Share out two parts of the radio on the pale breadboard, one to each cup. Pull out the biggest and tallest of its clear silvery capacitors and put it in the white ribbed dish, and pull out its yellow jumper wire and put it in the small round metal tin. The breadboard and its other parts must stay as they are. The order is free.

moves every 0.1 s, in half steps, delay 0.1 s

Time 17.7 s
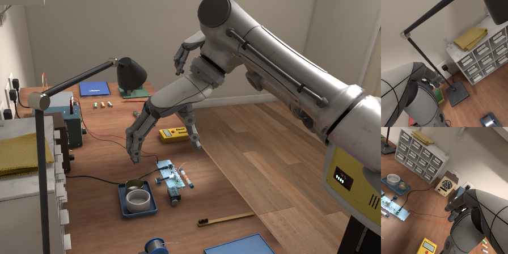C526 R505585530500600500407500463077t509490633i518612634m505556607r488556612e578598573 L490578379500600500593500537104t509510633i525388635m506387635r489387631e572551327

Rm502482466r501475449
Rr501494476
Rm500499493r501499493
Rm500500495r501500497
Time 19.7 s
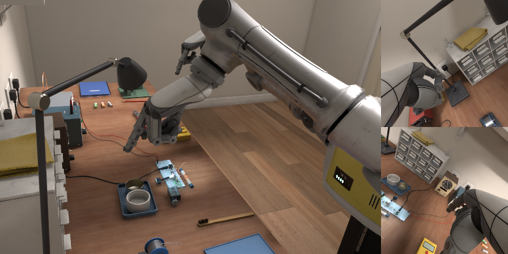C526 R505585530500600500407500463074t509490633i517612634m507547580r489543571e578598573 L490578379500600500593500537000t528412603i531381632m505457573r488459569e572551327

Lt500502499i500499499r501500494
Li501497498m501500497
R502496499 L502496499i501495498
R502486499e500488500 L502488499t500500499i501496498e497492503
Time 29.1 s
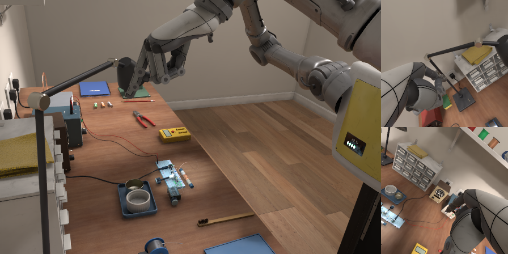C526 R505558530500600500407500463073t509490633i517612634m507547580r489543571e578571573 L490551380500600500593500536000t527415602i531386634m506457570r489459564e572525326

R498550457499496504500t502510500i500487501 L527562521504518505500
R496558451499494504500t502510500i500488500 L533572526506522505500
R497564447499494504500t502510500i500490497 L536578529505524503500
R495566447499494504500t502510497i500491493 L534578530505524503500
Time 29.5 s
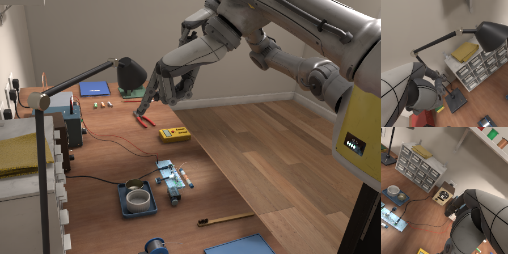C526 R503569521498600500409498460054t511502634i516596635m507547580r489543571e579577573 L496566385497600503598502522000t527415602i531386634m506457570r489459564e573534318

R495566447497494505500t502510494i500491491 L531580533507524504500
R497566447497494505500t502510491i500491491 L529582535507526504500
R496568445497492505500t502510491i500490495 L525580534506526505500
R496566445498492507500t502510494i501490497 L522580537506524505500
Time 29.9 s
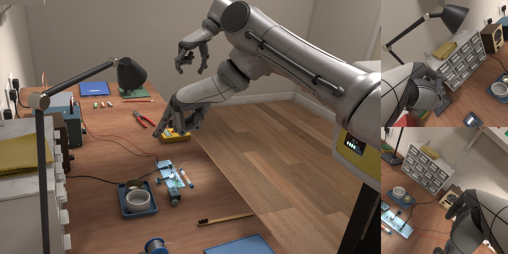C526 R501584509495600499411495456034t513515627i516583625m507547580r489543571e580583573 L502583393495600507600505503000t527415602i531386634m506457570r489459564e572545313

R495566447498494507500t502509497i502490499e501514498 L516578541507524504500
R495568447499494504500i501494500 L513578544507524504500
R496566445499494504500t501504500i501496500 L509576545506524505500
R496566445498494507500t501503500i500498500 L505576546506524505500
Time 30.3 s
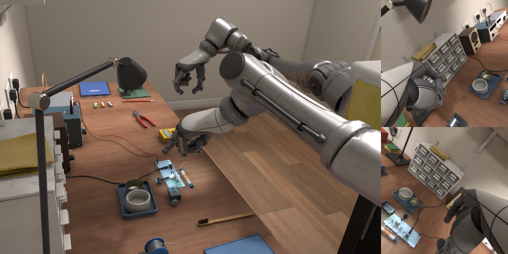C526 R500600497492600498413492451019t515525622i518573624m507547580r489543571e580586572 L505601402493599513599508486000t527415602i531386634m506457570r489459564e570558313

R495568447498492507500t501505500 L502576549506526505500
R495566447497492505500 L497572553506526505500
R495566447497494505500t500503499i500496499 L493572552506524507500
R494566445498494507500t500501500i500499500 L491572553508524506500
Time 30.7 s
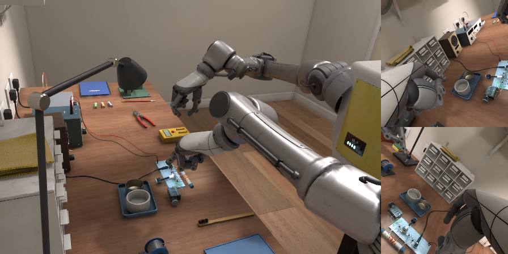C526 R498614486488599497416488447013t516530622i518571624m507547580r489543571e576591570 L504617414493598517594512467000t527415602i531386634m506457570r489459564e567571317

R494566445498494507500t500501500e470564469 L489570555507524504500
R494566445497494505500e473574466 L489570555506524505500
R493562450499494504500 L489566553506522507500
R495554456499494504500 L490562551506520507500
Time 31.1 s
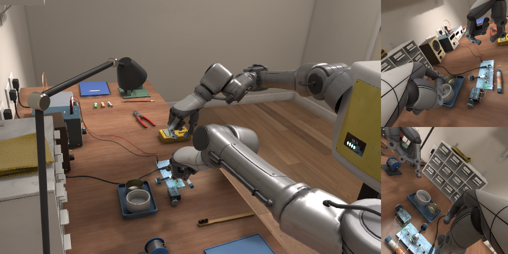C526 R496629474485599495419485443012t516531622i518570624m507547580r489543571e570605563 L502633426494597522586516451000t527415602i531386634m506457570r489459564e563583325

R497544463499496504500 L491550540506518505500
R500534473499496502500 L492536529503514503500
R502516485499498502500 L496518516
hold
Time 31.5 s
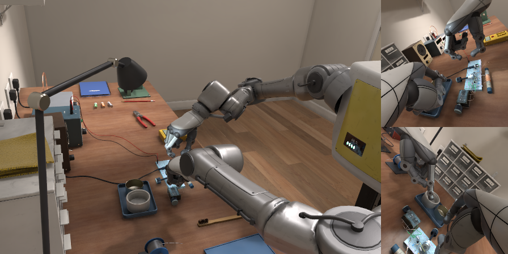C526 R495639467483598494421483440012t516531622i518570624m507547580r489543571e569613559 L499643435495596526579520442000t527415602i531386634m506457570r489459564e562589331

R502498499
hold
hold
hold
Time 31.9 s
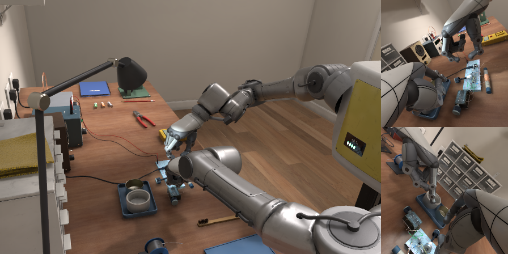C526 R495639467483598494421482441012t516531622i518570624m507547580r489543571e569613559 L499643435494596526579520442000t527415602i531386634m506457570r489459564e562589331

R504496499
L506496498
hold
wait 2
R502516501t500503500i500497500 L505514511
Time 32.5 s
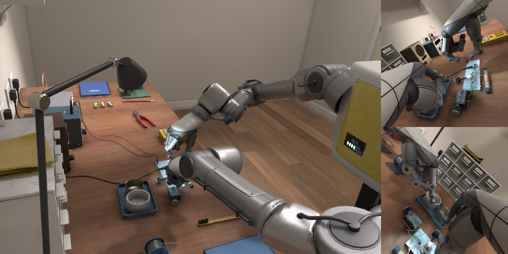C526 R495639467483598494421482441012t516531622i518570624m507547580r489543571e569613559 L500643435494596526579520442000t527415602i531386634m506457570r489459564e562589331

R502534501t501505500i501495500 L511532524e500532521
R502546499 L517548535
R502548499t501505500i501495500 L518554539
R502544499t501505500i500495500 L516550533
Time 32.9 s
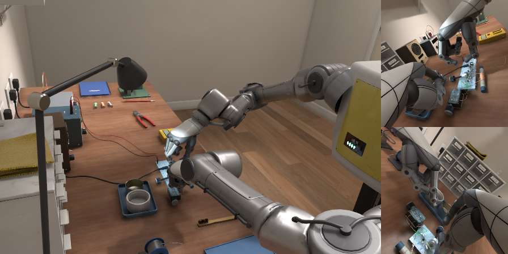C526 R495647467483598494421483441005t517535622i519566624m507547580r489543571e572619557 L502651441494596526579520442000t527415602i531386634m506457570r489459564e562597336

R502534499t500502499i500497499 L513544521
R504526499t501508497i501492496m500500498r500500498 L507534510
R503518497t500501500i500499500m500500501r501500500 L506526507
R501514498t500505499i500495498m500500499r500500499 L505520503
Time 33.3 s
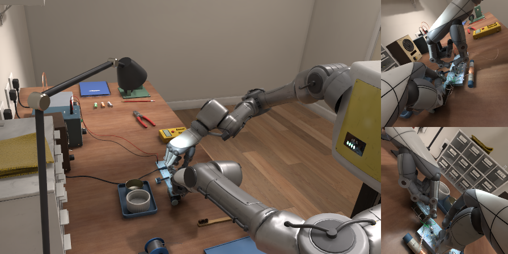C526 R495654467483598494421482441000t518541621i520560622m507547579r489543570e575623556 L503661445494596526579520442000t527415602i531386634m506457570r489459564e562602340

R502514499t500507498i501493497m500500497r500500497 L502516499
R502510499t500498501i500502501m500500501r500500501 L502512499500502500500i500496497
R502508499r500500502 L502514499i500496497
Rm500500502 L502516499i500496497
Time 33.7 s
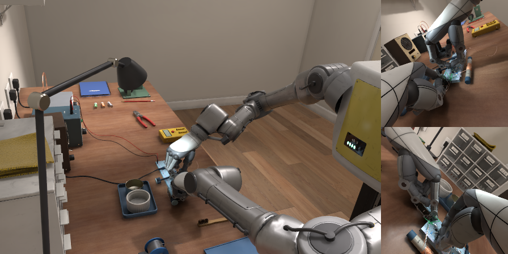C526 R495657467483598494421482441000t518543621i520559622m507547578r490543570e576624555 L503663446494596527578521442000t527415602i531383633m506457570r489459564e563603340

R502502499m500500501 L502516499i500497496
Li500497496
L502510499i499501497
Li499499497
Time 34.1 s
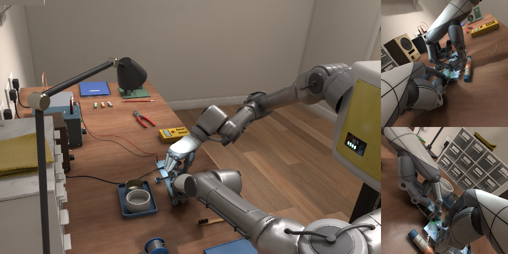C526 R495658467483598494421482441000t518540622i519562623m507547580r489544572e576625555 L503665446493596528578522442000t527415602i532378629m506457570r489459563e563604340

R502498499
Li499500499
R499502502 L504512499
R497504503 L504516499i500502503m501500498
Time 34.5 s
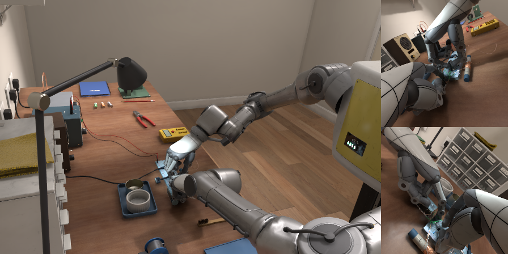C526 R495658467483598494421482441000t518540622i519562624m507547580r489544572e576625555 L503665446494596527578521442000t527415602i531377626m506457570r489460563e563604341

R499504502500502500500 Li500503503
R500504500 Li500503503
Li500503502
L503516497499500496500i500504503m500500498
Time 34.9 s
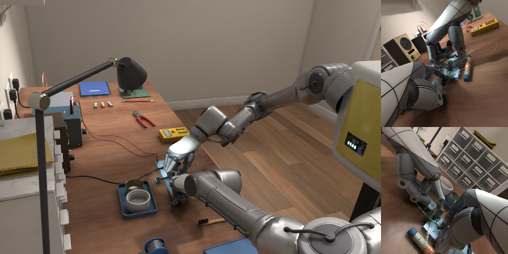C526 R495659468483598494421482441000t518540622i519562624m507547580r489544572e577625555 L503665446493596527578522442000t527415602i531378628m506457570r489460563e563604341

hold
hold
Li499507503
L504514499494500493500i499508503r499499500
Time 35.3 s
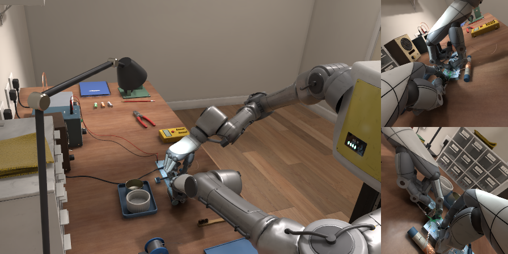C526 R495659467483598494421482441000t518540622i519562624m507547580r489544572e577625555 L503665446492596528578523442000t527415602i532378630m506456569r489459563e563604340

L501510498489502491500i499508504m501500498
L501504498484502488500i499509504
L502502499483502486500i498510504
L502504501486502488500i497511504m500500499r501501500
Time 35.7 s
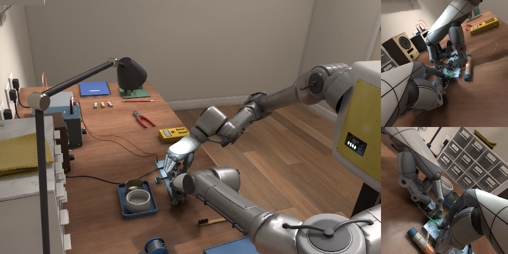C526 R495659467483598494421482441000t518540622i519562624m507547580r489544572e577625555 L503664445496597523578517440000t527415602i533378630m506456569r488459563e561600342

L504508499m500501500
Li497511504
Li498509504
Li498510504m500500499
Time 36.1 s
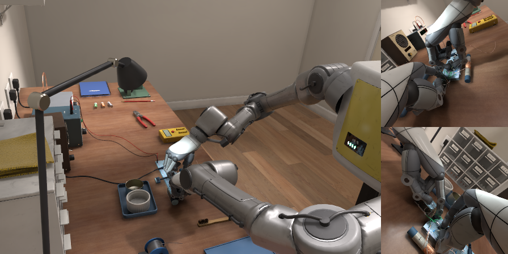C526 R495659468483598494421482441000t518540622i519562624m507547580r489544572e577625555 L503663445498598521578514439000t527415602i532379630m506457569r489460563e560599343

Li498512504
hold
Rt501503500i500497500
Rt501504500i500496500
Ri500495500
Rt500504500i500495500
Rt500501500i500498499m500500499r500500499 Li497512504
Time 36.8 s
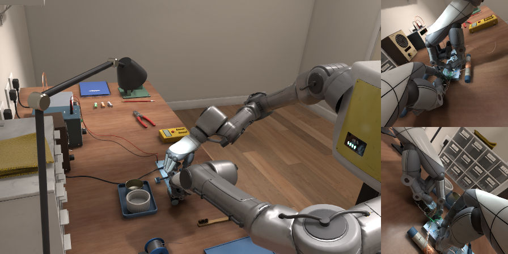C526 R495659467483598494421482441000t518543622i519558624m507547580r489544572e577625555 L503663445498598521578514439000t527415602i532379630m506457569r489460563e560599343

Rt500502499m500500497r500500497
hold
Rt500504499i500497499m500500496r500500497 Li497513504
Rm500500497r500500497
Li498514504
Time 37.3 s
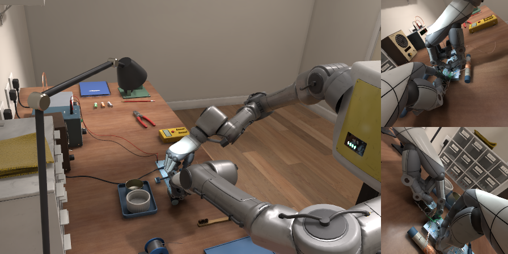C526 R495659468483598494421482441000t518543622i519558624m507547576r489544568e577625555 L503663445498598521578514439000t527415602i531379630m506457569r489460563e560599343

Rm500501498r500501498 Li498515504
R500498500
Li497516504
R500496500t501505498i501496498m500500499r500500499
R500494500m500500498r500501498 Li497516505
R500494500499500502500t501506498i501495498m500500497
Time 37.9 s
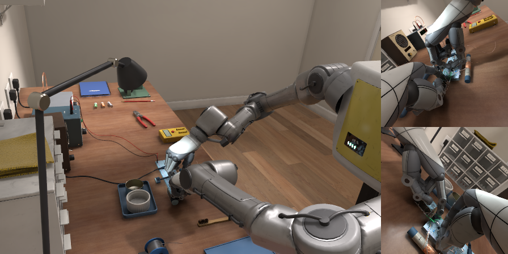C526 R495659468483598494421482441000t518543623i520557624m507548574r489545565e576625555 L503663446498598521578514439000t527415602i531379630m506457569r489460563e560599343

R502492499496498507500i501495498m500500497r500501498 Li497516505
R502492499493498511500i501495497m500500497r500501497 Li497517505
R502492501489500514500t501507497m500501497
R502494501490500515500t500505498i500497498m500500499
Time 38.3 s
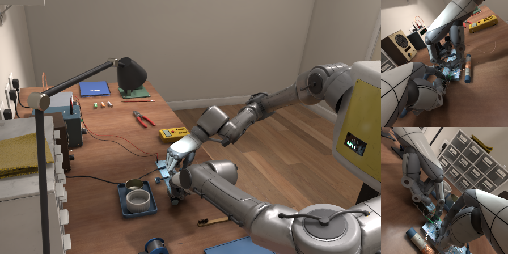C526 R495657468477597490423476441000t519544623i520556623m507548570r489546562e582627555 L503663446498598521578514439000t527415602i531379630m506457569r489460563e560599343

R504494501488498516500i500497499r500500501 Li497518506
R504492501486498517500t500503499i500498499m500499502r500499502
R505492503487500519500t500504499i500497499m500500503r500499503 Li497519506
R505492503487500519500t501504498i501496498r500499501
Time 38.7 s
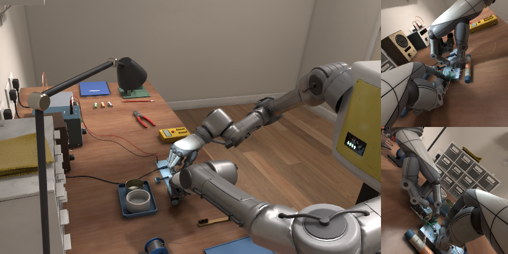C526 R495656468466592481427461444000t519545622i520556623m507548570r489546563e592633554 L503663446498598521578514439000t527415602i531380631m506457569r489460563e560599343

R504490501487498519500t501504498m500500501 Li497519505
R502488499490498515500t500504499m500500499
R502488499493500511500t500503499i500498499m499500500 Li497519505
R502486499m500500501r500500501 Li497519505
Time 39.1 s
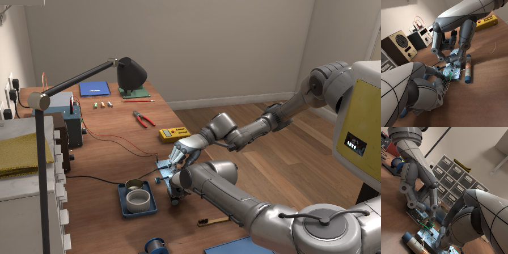C526 R495653468455585473433448447000t519545622i520556624m507548571r489545563e599637552 L503663446498598521578515439000t527415602i531380631m506457569r489460563e560599343

R502484499m500500502 Li497520505
Ri501496498m500500501 L505514496492500494500
hold
Ri500498499
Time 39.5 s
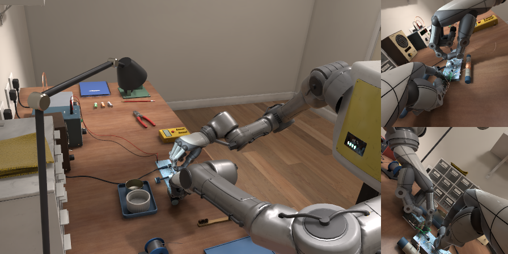C526 R495651468454584472433447448000t519546622i520556623m507548572r489545564e599636552 L503663446498598521578514439000t527415602i531381631m506457569r489460563e560599343

Ri500498499m500500501r500500501
hold
hold
R499484498 L507508494
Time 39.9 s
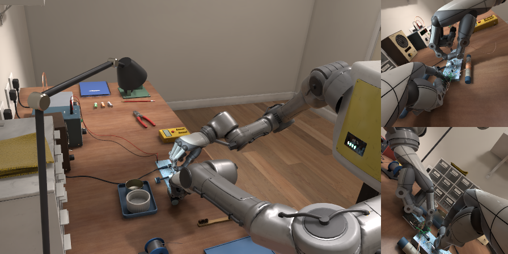C526 R495651468454584472433447448000t519546622i520556623m507547573r489545565e599636552 L503663446498598521578514439000t527415602i531381631m506457569r489460563e560599343

R494470495 L507502494i497520505
R479468485502500501500 L505496496
R463474475505500503500 L505490496
R450484467506500505500 L505484494
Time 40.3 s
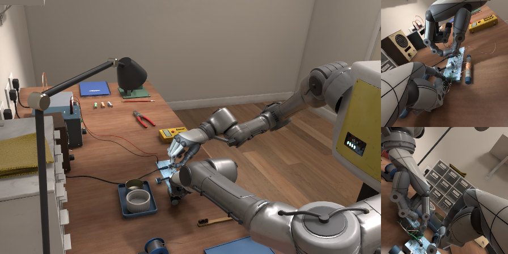C526 R491646466454585473434447447000t519546622i520556623m507547573r489545565e591635552 L503661446499598520578513439000t527415602i530388633m506457569r489460563e560597343

R441492463506500505500 L503476495i499509502
R439496462506500505500 L505466496i500501500
R439496462506500505500i500497499 L510460493i500499500
R441496461506500505500t500503499i501496499m500500499r500500499 L524460476i501490498e505482469
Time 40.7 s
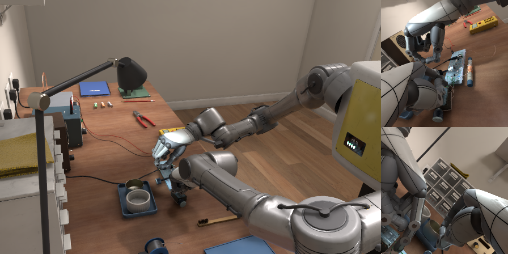C526 R478645458451584477435447445000t519546622i520556623m507547573r489545565e576638544 L504656445501598518579511439000t527415602i529398636m506457569r489460563e559592342

R443498463506500505500t500504498i501496498 L538460460i502488497e513486452
R449502467504500505500t500505498i501495498m500501498r500500498 L546466451i502488497e518484442
R459508473503500503500t501506498i501494497m500501497r500501497 L546472451i501491497
R476514482503500503500 L538480460
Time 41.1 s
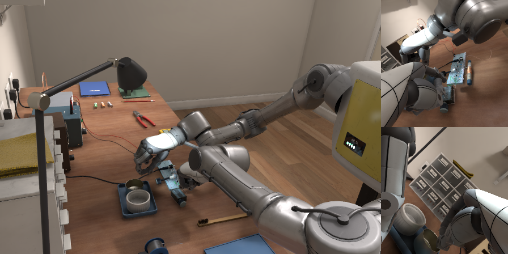C526 R465646451449584480437448443000t519545622i520556624m507548571r489545564e565639535 L511648436500598518579511439000t527415602i531386633m506457569r489460563e562589330

R489518493t501505498i501495497m500500498 L529484471
R498512499t501506498i501494497 L516492483
R502504499t500505498i500496498 L507496494
Rt500503499i500497499m500500501
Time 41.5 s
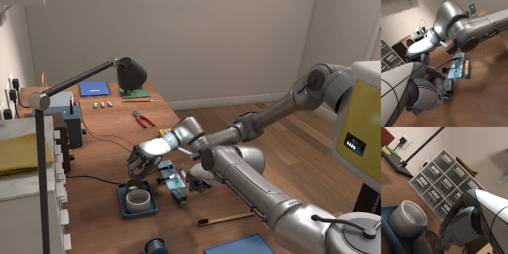C526 R463649449448583481437448442000t519546622i520556624m507548569r489546562e565640533 L516646431500598518579511439000t527415602i531382631m506457569r489460563e564587325

Rm500500502r500499502
Rm500499503
R504504499502500493500m500499503r500499503
R504510499506502484500
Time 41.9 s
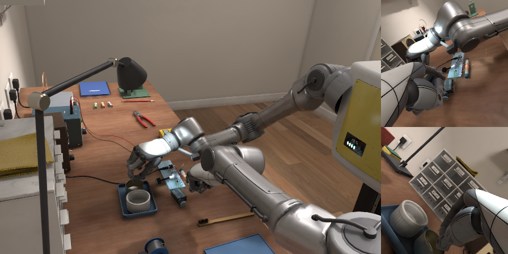C526 R463649449449584481437448442000t519545623i519557624m507547571r489545563e564640534 L516646431501598518579510439000t527415602i531382631m506457569r489460563e564587325

R502508499508502477500m500500502
R501506498510502472500r500500501
R501504498511502467500i501497498
R501504498513504467500m500500501
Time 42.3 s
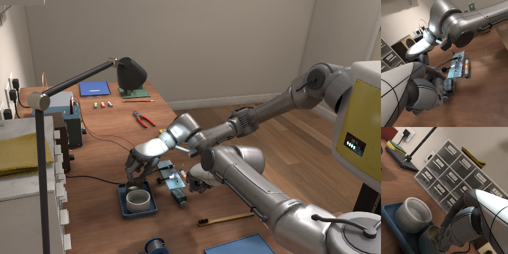C526 R463652449465593487428464441000t519545622i520556624m507547573r489545565e555632535 L516646431501598518579510439000t527415602i531382631m506457569r489460563e564587325

R499506498513504467500t500502499m500500502r500499501
R499506498511502467500
R500504500511502467500
R499502498510502472500r500500501
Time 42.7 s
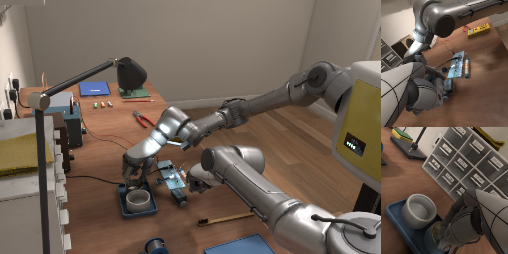C526 R464654450489599496421488440000t519545622i520557624m507547575r489544566e544623533 L516646431501598518579510439000t527415602i531382631m506457569r489460563e564587325

R501500498507502481500
R502498499
hold
hold
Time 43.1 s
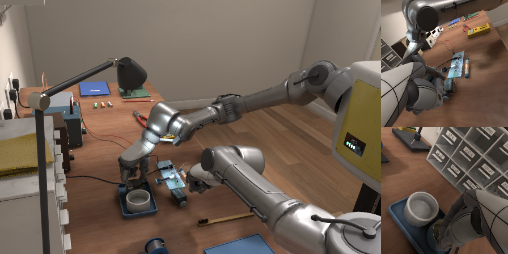C526 R464655450500600500419500441000t519545622i520557624m507547575r489544567e541621531 L516646431501598518579510439000t527415602i531382631m506457569r489460563e564587325

hold
Ri500497499
Rt500499500i500501499m499500502r500500502
Rt499494500i499506500r500499504
